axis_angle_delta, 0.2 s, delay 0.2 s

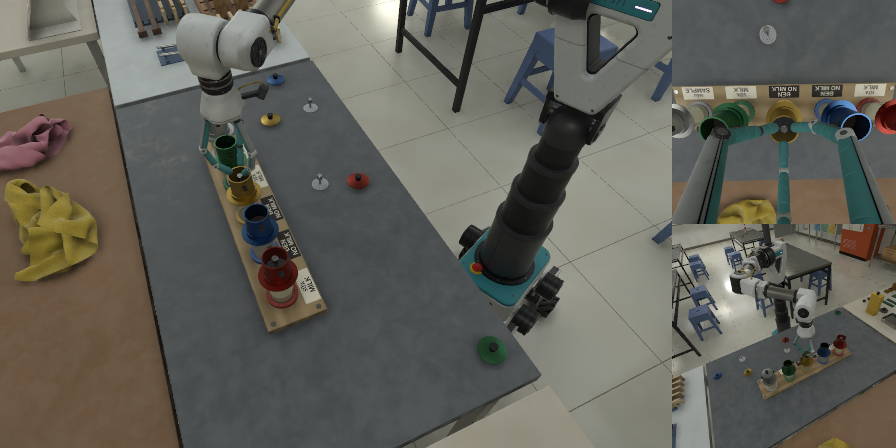R 642 -461 177, 1 0 -100, 81 59 1, 23, tips 0 -17 200, 16 10 200, -17 9 200. Base. Camera 998 184 860, -44 -44 -78, -69 73 -2

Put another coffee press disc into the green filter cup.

position: -0.3 -0.2 0.4; rotation: 0.01 0.99 0.17 0.1; gripper: 2.1; thumb: 0.0 -0.1 0.0; index: -0.1 -0.1 0.0; middle: 0.2 -0.1 0.0
base: 0.0 0.0 0.0
